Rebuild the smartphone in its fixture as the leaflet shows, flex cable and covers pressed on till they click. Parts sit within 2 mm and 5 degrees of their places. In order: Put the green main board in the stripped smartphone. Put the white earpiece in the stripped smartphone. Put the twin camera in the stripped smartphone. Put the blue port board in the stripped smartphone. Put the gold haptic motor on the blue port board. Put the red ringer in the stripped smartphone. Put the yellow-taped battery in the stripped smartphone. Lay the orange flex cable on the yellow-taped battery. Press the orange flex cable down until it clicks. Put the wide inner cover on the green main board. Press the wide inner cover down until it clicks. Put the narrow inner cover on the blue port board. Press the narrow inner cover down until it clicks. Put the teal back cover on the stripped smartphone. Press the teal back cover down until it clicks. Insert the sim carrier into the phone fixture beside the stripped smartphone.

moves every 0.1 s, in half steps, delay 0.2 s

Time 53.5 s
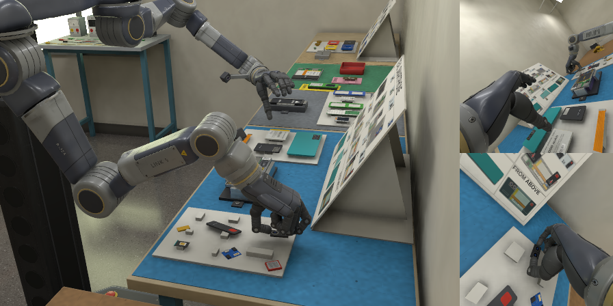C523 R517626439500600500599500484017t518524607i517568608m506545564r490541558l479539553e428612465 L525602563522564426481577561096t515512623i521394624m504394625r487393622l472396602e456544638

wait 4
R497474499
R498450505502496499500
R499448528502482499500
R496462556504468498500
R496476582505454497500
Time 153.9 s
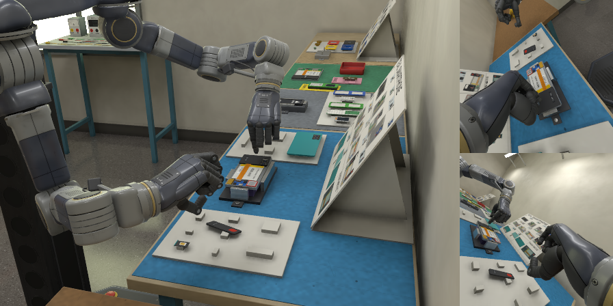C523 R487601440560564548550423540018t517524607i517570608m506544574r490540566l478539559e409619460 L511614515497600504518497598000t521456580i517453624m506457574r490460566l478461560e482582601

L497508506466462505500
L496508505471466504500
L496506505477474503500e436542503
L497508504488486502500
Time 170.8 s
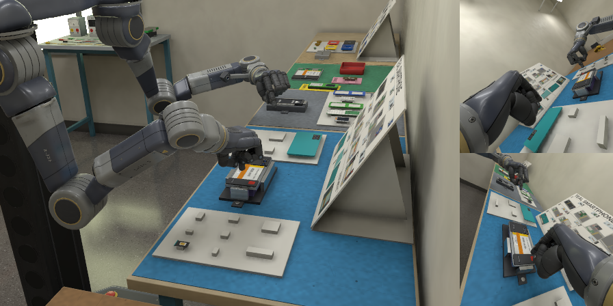C523 R501611486518594529568467565000t521544580i518548625m506543575r490540566l478539560e416617463 L526601563523564427482577561000t521456580i517452624m506457574r490460566l478461560e439608610

Lt495532542i502457503m498475542
Lt495551533i507454498m499451543l501500500
Lt497546514i506469495m500448527
Lt499527500i505484496m502461508
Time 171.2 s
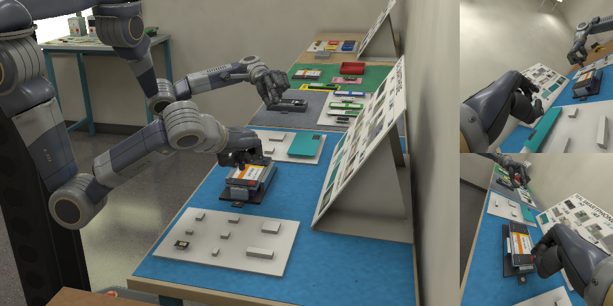C523 R501611486518594529568467565000t521544580i518548625m506543575r490540566l478539560e416617463 L526601563523564427482577561028t518474618i518417629m504443609r490460566l478461560e439608610

Lt499510497i502494498m502481500
hold
hold
R489494474505502493500 L507506492514486504500t500491501i500504500m500508500
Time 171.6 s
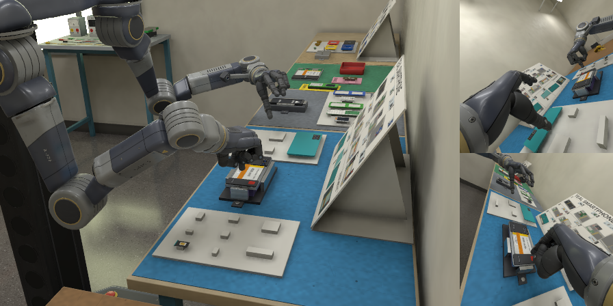C523 R501611486518594529568467565000t521544580i518548625m506543575r490540566l478539560e416617463 L526601563523564427482577561096t515511623i524396625m506395626r490460566l479461560e439608610

R480488445510504485500 L517514486525472509500i500504500m500511500
R470482419515506478500 L524516481533462514500i500502500m500505500
R464478404517508473500 L527518479535454518500m500504500
R460480396519510472500 L532520478535452522500m500502500e501490515
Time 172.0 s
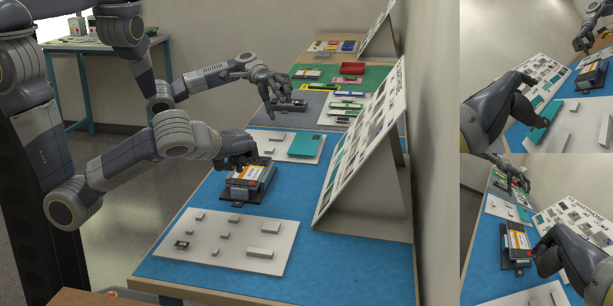C523 R499609478525591534567459562000t521544580i518548625m506543575r490540566l478539560e413618463 L529604562528574439469567567085t515503624i523404627m506403625r490460566l479461560e438608610

R460480396521510471500 L534520479534452525500
R463480397520508469500 L534522479532454526500t500492501m500502500r500500499l500500499
R466482403516508471500 L536522478529454528500t500499500i501494498m499500500r500499500
R472484422513506477500 L536522478524452532500t500501500i501496498m500499500
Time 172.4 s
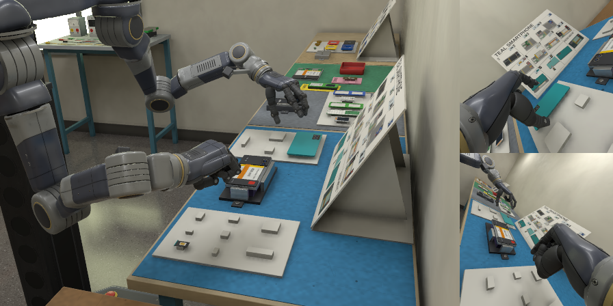C523 R492604456547577544559436549000t521544580i518548625m506543575r490540566l478539560e407619463 L536609559529591471435541564082t515502624i523405627m506405625r490460566l479461560e438606613

R481490447510504485500 L538524482522452533500i500496498m500499500r500500501l501500500
R490494473505502493500 L535526486519456531500i500497498
L526528489511466526500i500496498
L513528495505480513500
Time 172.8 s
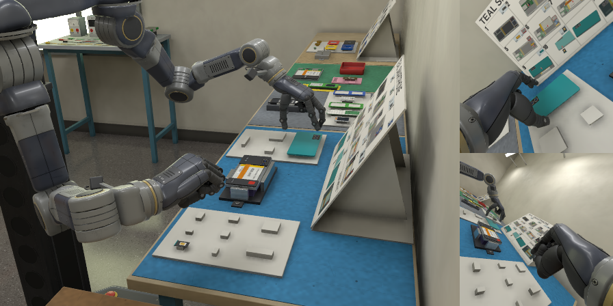C523 R488601441560564548550423540000t521544580i518548625m506543575r490540566l478539560e407619460 L544615555511599495410512542082t515501624i523404627m506404625r490460566l479461559e456599613

L502524499t500495501i500494498m500503500r500500499
L497516499t501483501i500499500m500508500r500500497l500499498
L498508501t501472499i500506501m500513499l500500497
L498504501t501475498i500509501m500512499r500500497
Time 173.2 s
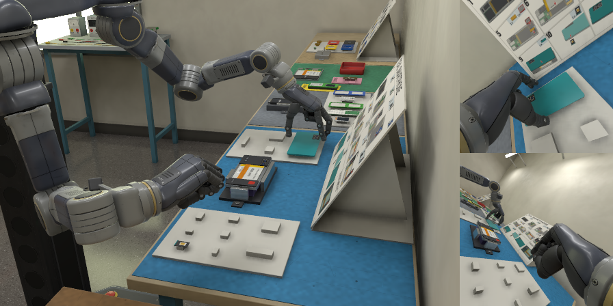C523 R487601440560564548550423540000t521544580i518548625m506543575r490540566l478539560e408619460 L547621554502600500405502530079t515499625i523404627m506406625r490460566l479461559e463597609

Lt499516499i501499498m500492500r500500502l500500502
Lr500500502l500500502
hold
Lr500500501l500500501
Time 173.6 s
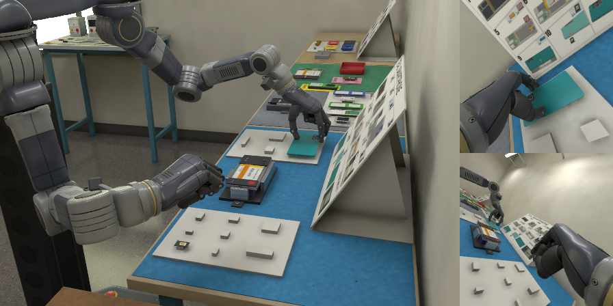C523 R488601440560564548550423540000t521544580i518548625m506543575r490540566l478539560e408619460 L547622554502600500405502530062t515487625i523409627m506411625r490460565l479461558e463597609

hold
L497502499
L497510499
L498514501
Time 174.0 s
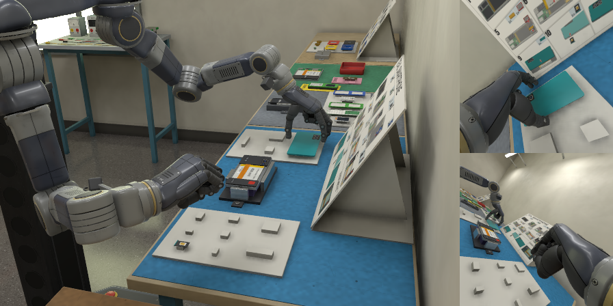C523 R487601440560564548550423540000t521544580i518548625m506543575r490540566l478539560e408619460 L547622554502600500405502530082t515501624i524405626m506405625r490460566l479461559e463597609

L498512501
L500508500
hold
L497500499
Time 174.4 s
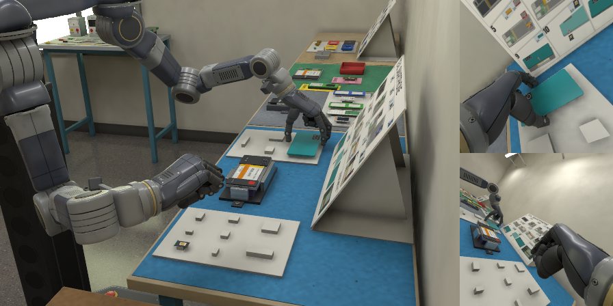C523 R487601440560564548550423540000t521544580i518548625m506543575r490540566l478539560e408619460 L547625554502600500405502530082t515502624i524405626m506405625r490460566l479461559e462598608

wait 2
Lt500494500i500504500m500505500
hold
Lt500494500i500504500m500505500
Lt500495500i500504500m500505500
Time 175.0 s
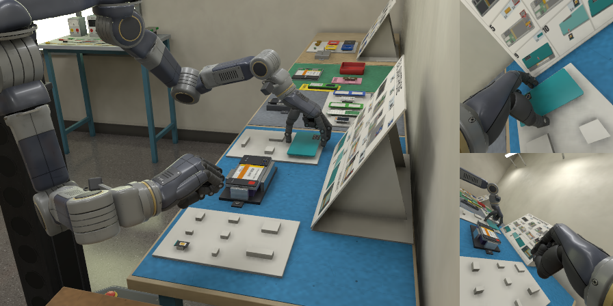C523 R487601440560564548550423540000t521544580i518548625m506543575r490540566l478539560e408619460 L547625554502600500405502530080t515500624i524406626m506406625r490460566l479461559e462599608

Lt500499500i500504500m500501500
Lt500498500i499500500
Lt501492500i499501500m500502500r500500499l500500499
Lt501489500i500502500m500504500r500500497l501500497
L498496501i500504501
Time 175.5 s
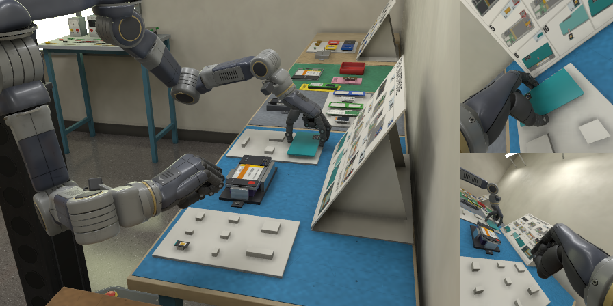C523 R488601440560564548550423540000t521544580i518548625m506543575r490540566l478539560e408619460 L547625554502600500405502530072t515497624i524410625m506410625r490460566l479461559e462599608

L498490501t500490500i500506500m500506499r500500497l501499497
L497482499r500500497l501500498e513486507
L497476499m500506500r500500497l500500498e514484506
L498478501r500500497l500500498
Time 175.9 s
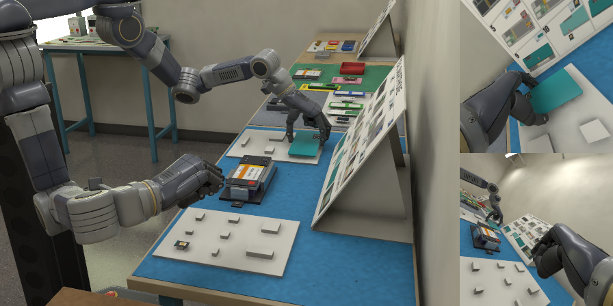C523 R488601440560564548550423540000t521544580i518548625m506543575r490540566l478539560e408619460 L547625555502600500405502530070t515494624i524409626m506410625r490460563l479461556e462598608

L497488499500500500500
Lr500499497l500499498
hold
hold
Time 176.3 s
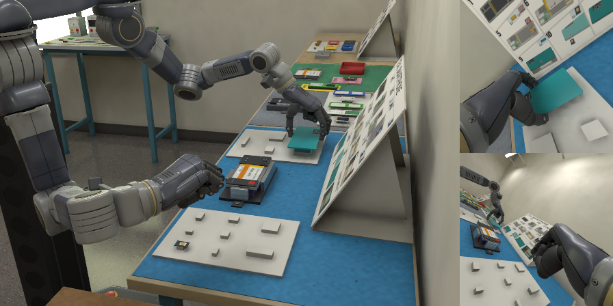C523 R487601440560564548550423540000t521544580i518548625m506543575r490540566l478539560e408619460 L547621554502600500405502530070t515495624i524410625m506410625r491460559l479460554e463596609

Ll501501501
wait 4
Ll501501501
hold
hold
hold
L497476499
L492456493
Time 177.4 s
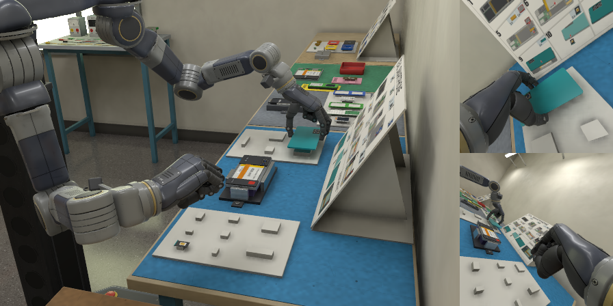C523 R487601440560564548550423540000t521544580i518548625m506543575r490540566l478539560e408619460 L547621554502600500405502530070t515495624i524410625m506410625r491459558l480461554e463596609

L472460470
L451476442502500499500
L438488427501500497500e507508480
L432496425501500497500e508510477
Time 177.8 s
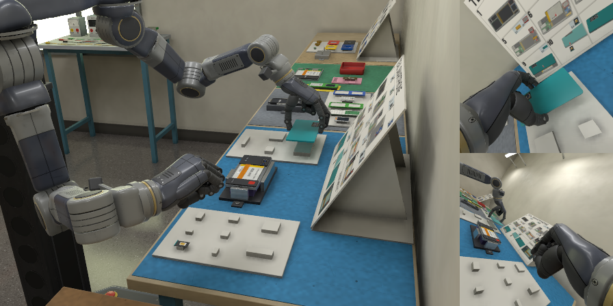C523 R488601441560564548550423540000t521544580i518548625m506543575r490540566l478539560e408619460 L544615552502600500405502530070t515495624i524410625m506410625r491459558l480461554e466595609

L432500425501502497500e511512469
L434500424501502497500e514510463
L434498424e518508458
L432498425501500497500e523506454
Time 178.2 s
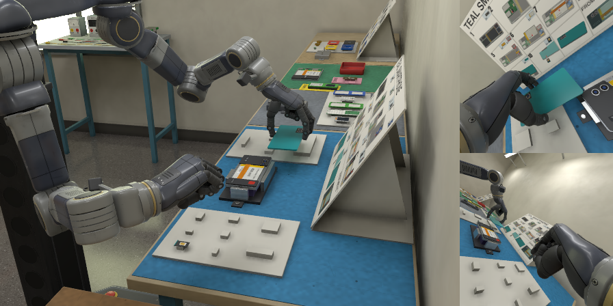C523 R487601440560564548550423540000t521544580i518548625m506543575r490540566l478539560e408619460 L531613535504600501405504530070t515495624i524410625m506410625r491459558l480461554e467597604

L432500425e524504448
L434500424502502499500e524500444
L437500429502502499500e522498440
L444502439501500497500e518500445
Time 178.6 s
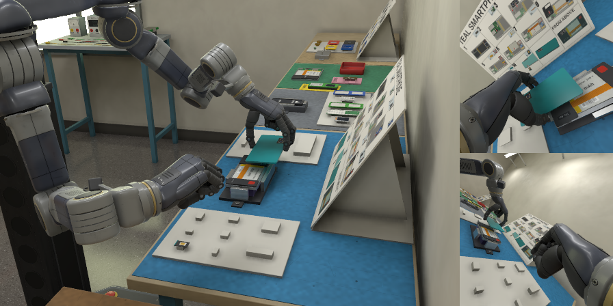C523 R487601440560564548550423540000t521544580i518548625m506543575r490540566l478539560e408619460 L515613516506600501405505531070t515495624i524410625m506410625r491459558l480461554e473599591

L464512463e507504467
L484520483
L496518497
L498510501
